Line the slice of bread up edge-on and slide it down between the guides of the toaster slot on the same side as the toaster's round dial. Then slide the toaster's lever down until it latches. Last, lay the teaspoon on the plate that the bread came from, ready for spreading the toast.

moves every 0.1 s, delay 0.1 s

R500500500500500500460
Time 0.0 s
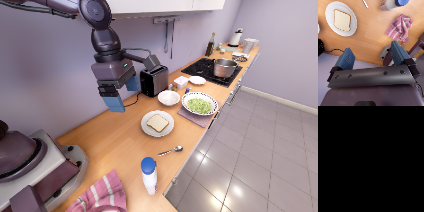C543 R478549310510599492482494402094e406479286

R503504502499498497460
R507511505499495493460
R512518508498493490500
R515522510497492487500
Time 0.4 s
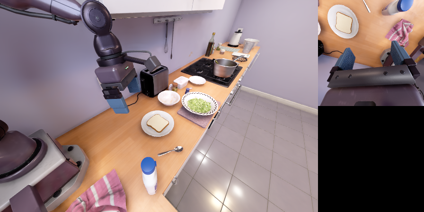C543 R480552311518598492486494401092e406479286

R516524511496490485460
R516524512496490485460
R516524512497490485460
R517523512497490485500
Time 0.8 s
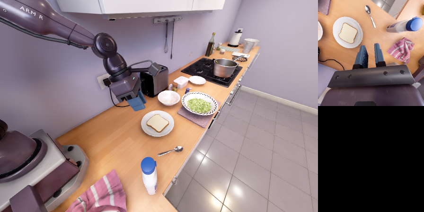C543 R487562316539591490499490401009e410480289

R517524513497489485500
R517527513497488486500
R517528514497488489500
R516527514497488492500
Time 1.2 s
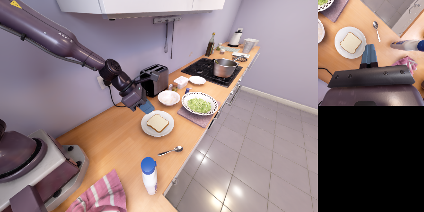C543 R495574322559581495513484402000e417483296

R516526513496488494500
R518530515496486496500
R519535518496484499500
R518537517495484503500
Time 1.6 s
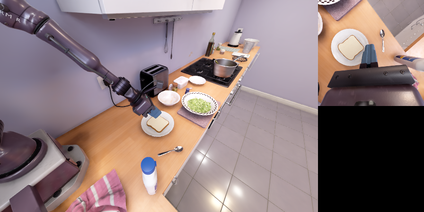C543 R502587328565576503531477408000e425490308

R518536516495484506500
R517534516495485508500
R516532514495486510500
R515531515495486510500
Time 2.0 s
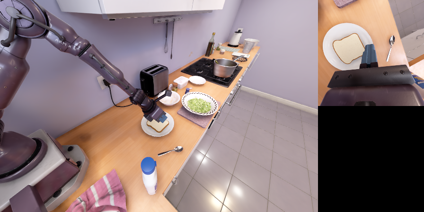C543 R509603335554583511554475419000e437502316

R514530515495486509500
R511525512496488508500
R508518508497491506500
R505510504
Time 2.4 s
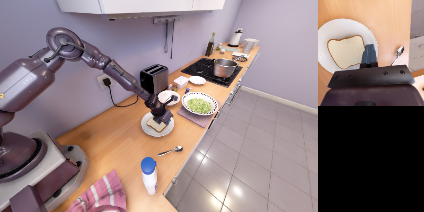C543 R514615341540591514571479433000e440518329

R502503501500499501500
hold
R500500500
hold
R499506500
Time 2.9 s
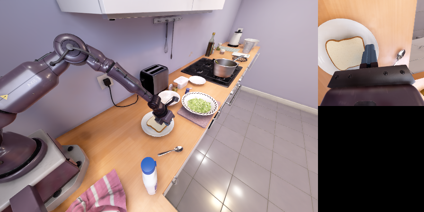C543 R515617341538591514573480435000e442521330

R499513500
R498518499
R498519499
R498516500501500501500e509507495
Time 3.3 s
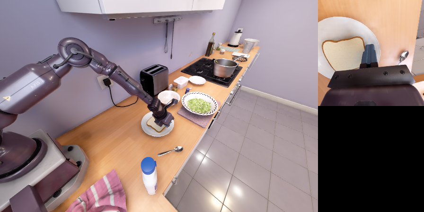C543 R515622341538591514573479435000e444524329

R498511501502500502500e508504493
R497507503505500505500e509502491
R495504504508500509500e510501488
R495502505508500510500
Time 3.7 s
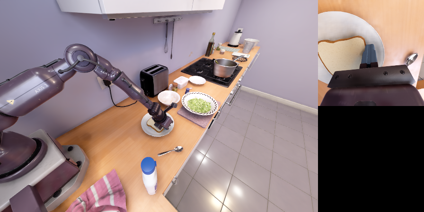C543 R514627342535592517574485434000e447526327

R496501504507500508500
hold
R499500501
hold
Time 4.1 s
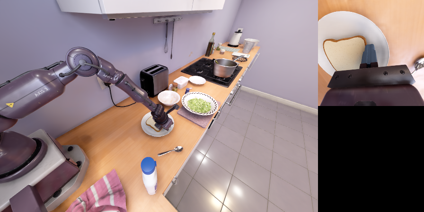C543 R512628343524593526575499433000e450527323

hold
hold
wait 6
R496500503501500501540
R493500506500500501540
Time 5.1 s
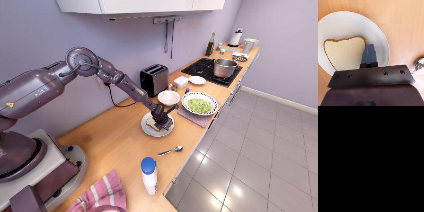C543 R512628344524593526575499433000e450527323

R491500508500500500540
R490501509500500500538
R491501508500500500500
R492499507
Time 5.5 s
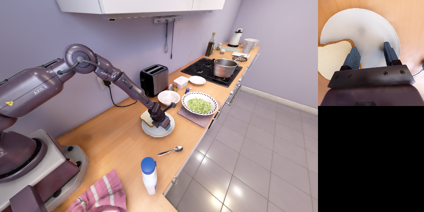C543 R508628347524593526575500433061e448525325

R497490504
R500481500
R499472500499499496500
R495468503498497492500
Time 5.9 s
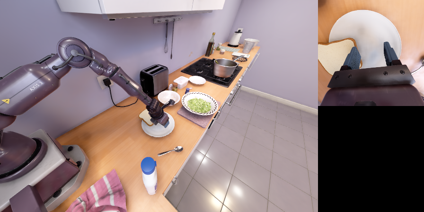C543 R506622348525593526575499433061e446522326

R490473508497496488500
R486481511497495484500
R484486512496495483500
R484487511495495484500e508483471
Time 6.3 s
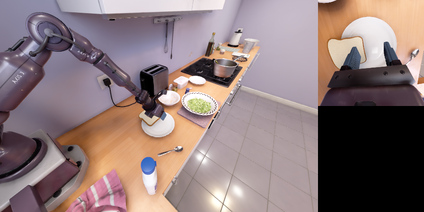C543 R501611352542587525577481439061e439510323

R484487512495495484500
R484488514496495483500
R484491514496494482500
R483494514496494482500
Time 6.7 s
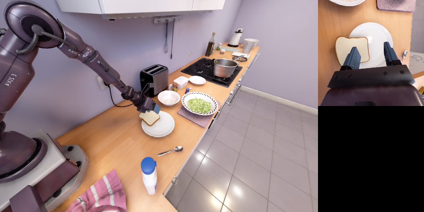C543 R495607356558578523574461446061e441505315

R483497513496495483500
R483500513496495483500
R483503513496495483500
R482506513496494483500
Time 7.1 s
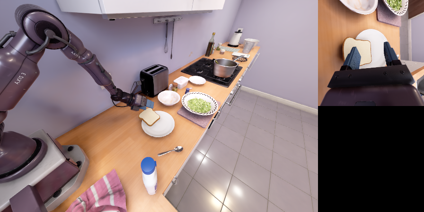C543 R487605363577559525563436456061e438507321

R482508513496494482500
R482510513496495482500
R483511514496495483500
R483511514496495483500
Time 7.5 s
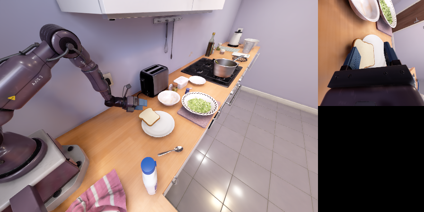C543 R479609369588539529547419465061e435516333

R484510511497496485500
R487508509497496488500
R493504505
hold
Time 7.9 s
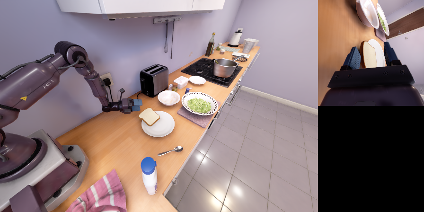C543 R472613374592522533532410472061e429528343

R500500500500500500500
hold
R500501500500500500519
R501506497
R503512494
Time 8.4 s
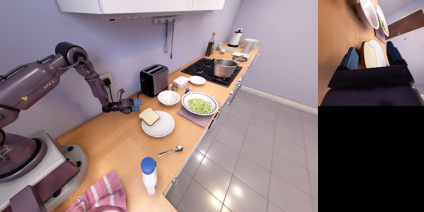C543 R472613374592522533532409472081e429529343

R506513492
R508510490
R510505490
R511502490500501500500
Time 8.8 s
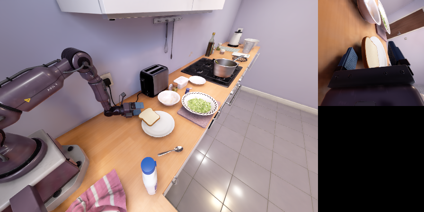C543 R475618370592522533532409472080e431533344

R511500490
R510499491
R506495494
R502492498
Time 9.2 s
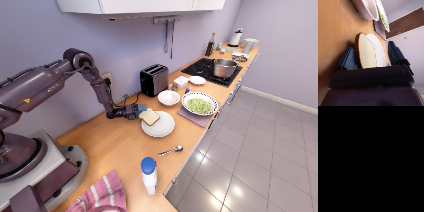C543 R480618366592522532531409471080e433533342

R501494500
hold
hold
R499500500500500500497
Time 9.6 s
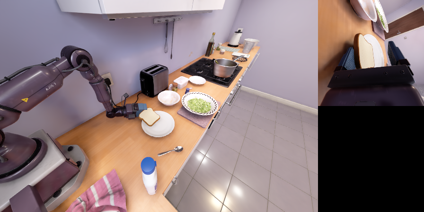C543 R480616366592522532531409472080e433531341

R499500500500500500496
R500500500500500500497
hold
R500500500500500500497
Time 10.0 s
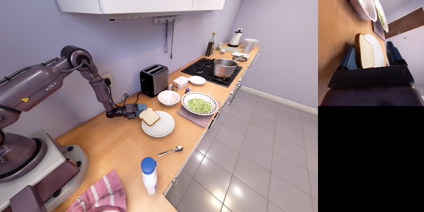C543 R480616366592522532531409472074e433531342

hold
R500500500500500500497
hold
R500500500500500500497
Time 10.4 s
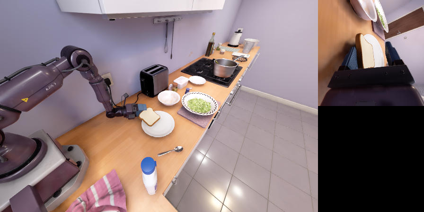C543 R480616366592522532531409472068e433531342

hold
R500500500500500500497
hold
R500500500500500500497
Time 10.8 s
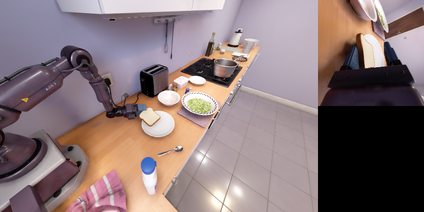C543 R480616366592522532531409472062e433531342

hold
R500500500500500500497
hold
R500500500500500500497
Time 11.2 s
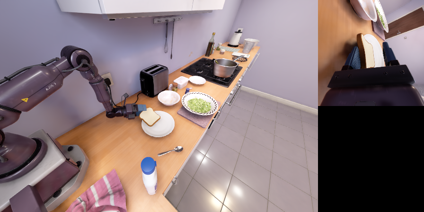C543 R480616366592522532531409472056e433531342

hold
R500500500500500500497
hold
R500500500500500500497
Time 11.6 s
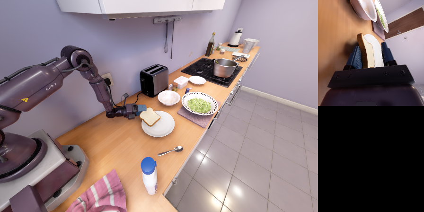C543 R480616366592522532531409472050e433531342

hold
R500500500500500500497
hold
R500500500500500500497
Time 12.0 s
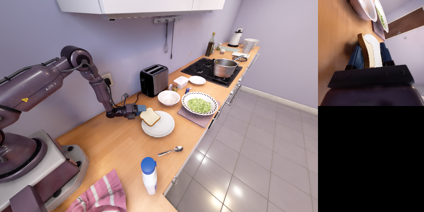C543 R480616366592522532531409472044e433531342

hold
R500500500500500500497
hold
R500500500500500500497
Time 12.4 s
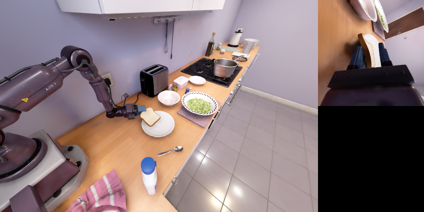C543 R480616366592522532531409472038e433531342

hold
R500500500500500500497
hold
R500500500500500500497
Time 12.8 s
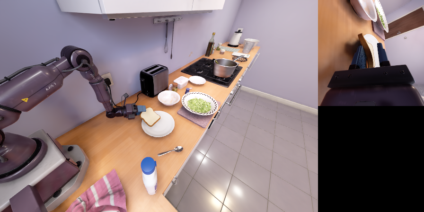C543 R480616366592522532531409472032e433531342

hold
R500500500500500500497
hold
R500500500500500500497
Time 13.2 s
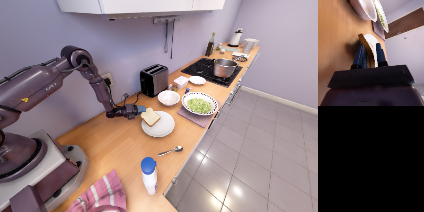C543 R480616366592522532531409472026e433531342

hold
R500499500500500500497
hold
R500500500500500500497
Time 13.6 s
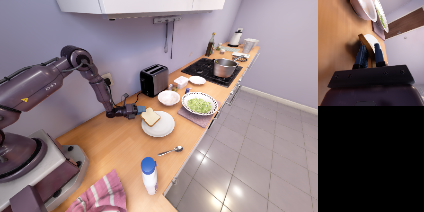C543 R480616366592522532531409472020e433530341

hold
R500500500500500500497
hold
R500500500500500500497
